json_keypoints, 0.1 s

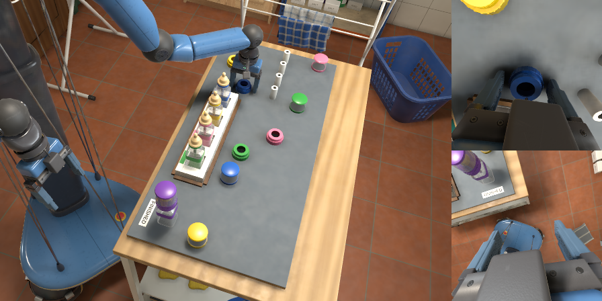R 375 -54 1081, 28 16 -95, 48 -88 0, 94. L 197 674 870, -1 0 -100, 81 58 -1, 76. Base. Camera 985 -130 1950, -44 42 -80, 62 79 7
{"right": {"points": [341.1, -72.9, 1195.0, 347.9, -4.1, 1081.6, 402.4, -104.2, 1081.4]}, "left": {"points": [197.4, 674.4, 990.1, 236.0, 702.0, 869.8, 157.7, 646.0, 870.4]}, "base": [0.0, 0.0, 0.000]}

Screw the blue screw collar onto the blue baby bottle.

{"right": {"points": [341.1, -73.4, 1194.9, 347.9, -4.5, 1081.5, 402.4, -104.6, 1081.3]}, "left": {"points": [197.3, 673.4, 989.8, 222.5, 691.5, 869.6, 171.0, 654.7, 869.9]}, "base": [-0.1, 0.1, 0.000]}
